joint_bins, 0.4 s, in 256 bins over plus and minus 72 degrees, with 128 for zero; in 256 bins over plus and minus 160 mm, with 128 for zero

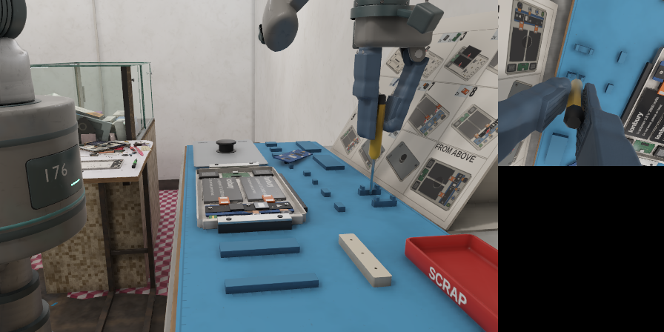R joints 8 51 69 0 60 -118, 713 -97 112, 0 0 -100, -94 -35 0, 13. Torso joints 246. Base. Camera 675 -642 203, -21 94 -26, 98 22 0

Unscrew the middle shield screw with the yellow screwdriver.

133 115 148 128 121 123 10 128 128 128 128
